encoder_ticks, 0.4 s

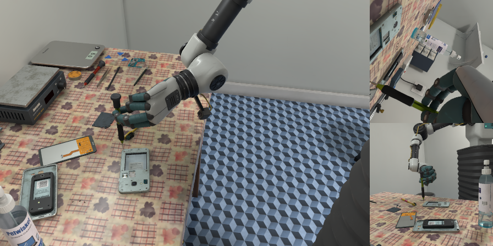R joints -53 70 78 -115 -49 110, 296 -571 130, 73 -65 -21, 67 75 1, 4, tips 15 37 124, 24 57 125, 6 57 125, -10 37 58, -21 40 53. Torso joints 401. Camera 508 -36 577, -45 -62 -65, -82 58 1
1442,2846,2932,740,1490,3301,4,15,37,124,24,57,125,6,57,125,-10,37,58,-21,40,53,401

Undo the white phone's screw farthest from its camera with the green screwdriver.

1585,2614,3076,1176,1536,2728,0,18,64,112,21,44,120,5,42,117,-10,37,58,-21,41,53,401
